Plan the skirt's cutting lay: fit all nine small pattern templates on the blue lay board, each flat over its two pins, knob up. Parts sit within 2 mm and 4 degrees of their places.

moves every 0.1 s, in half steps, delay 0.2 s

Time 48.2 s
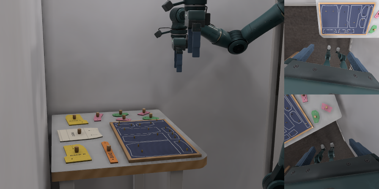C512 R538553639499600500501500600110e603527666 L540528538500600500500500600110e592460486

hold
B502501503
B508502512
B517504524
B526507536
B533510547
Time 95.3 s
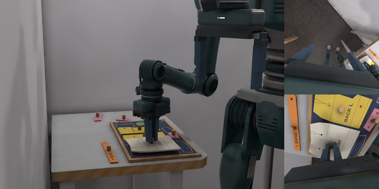C512 R509593528500600500578500563012e556557584 L541528419501600500433500574110e614460415

R502504498
R502508498
R500512500
R500512500
R500512500
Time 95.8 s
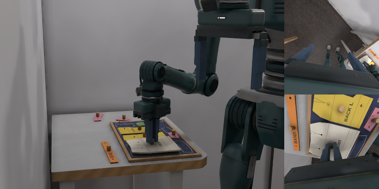C512 R509594528500600500578500563012e557557584 L541528419501600500433500574110e614460415

hold
hold
hold
R500502500500500500518
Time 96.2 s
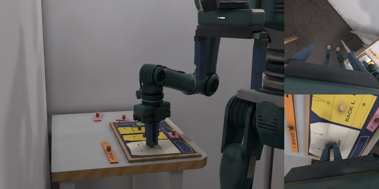C512 R509596528500600500577500563012e557557584 L541528419501600500433500574110e614460415

hold
hold
hold
hold
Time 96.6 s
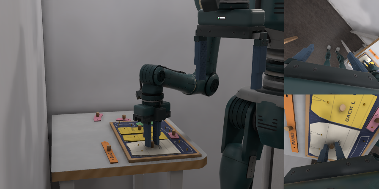C512 R509596528500600500577500563027e557557584 L541528419501600500433500574110e614460415

hold
R500494500
R500488500
R496480499
R492474499
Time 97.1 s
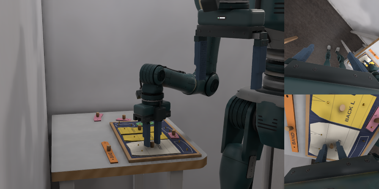C512 R509595528500600500577500563030e557557584 L541528419501600500433500574110e614460415

R472478500500504500500
R444486497500510500500
R417496497500514500500
R395502496500516500500e428490469
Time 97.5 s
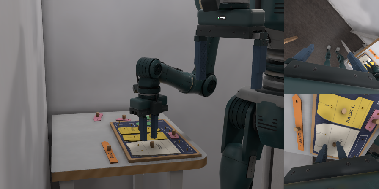C512 R505591528500600500579500562030e554557583 L541528419501600500433500574110e614460415

R391506496500516500500
R406508496500514500500
R434508498500510500500
R462506498
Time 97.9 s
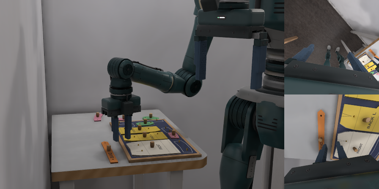C512 R481591527501600500586499551030e537554574 L540528419501600500433500574110e614460415

R484504500500502502500
hold
hold
hold
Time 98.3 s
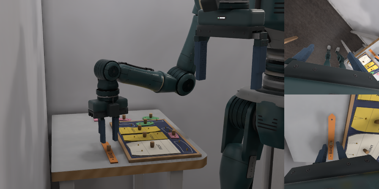C512 R476592527501600500587499549030e534553572 L541528419501600500433500574110e614460415

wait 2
R498508500
R498514500
R498520500
R500524500
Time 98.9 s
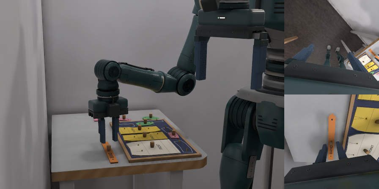C512 R476593527500600500587500549030e534554572 L541528419501600500433500574110e614460415

R500520500
R500512500498500500470
R500506500
hold
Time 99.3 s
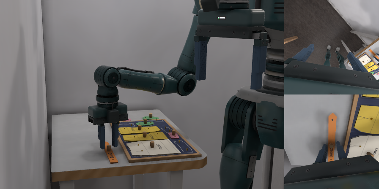C512 R476597527501600500587500549030e535554572 L541528419501600500433500574110e614460415

hold
hold
hold
hold
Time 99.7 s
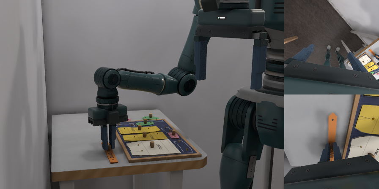C512 R476598527501600499587500549011e535554572 L541528419501600500433500574110e614460415

R500492500
R500482500
R501470506500496500500
R505462517500490500500
R514462543502476500500
R522466570502458500500
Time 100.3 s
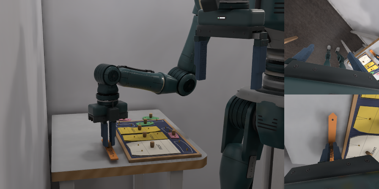C512 R476594527501600499587500550011e535554573 L541528419501600500433500574110e614460415

R530478596500442500500
R535490617500432500500e526476632
R538498625500426498500
R538500625500424498500
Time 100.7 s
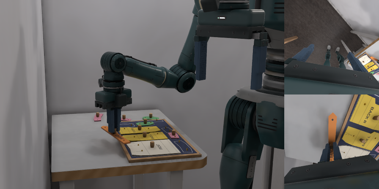C512 R481587544500600499564501577011e539551595 L540528419501600500433500574110e614460415

R539500625500424500500
R540500623502426500500
R538502621502426500500
R536504619502428498500
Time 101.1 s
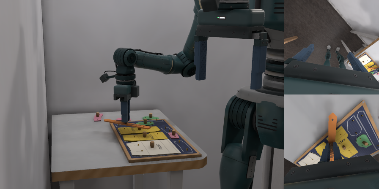C512 R488587568500600499520501598011e546542617 L540528419501600500433500574110e614460415

R530508606502438498500
R525514587500448500500
R518518555500466500500
R510520528502484500500
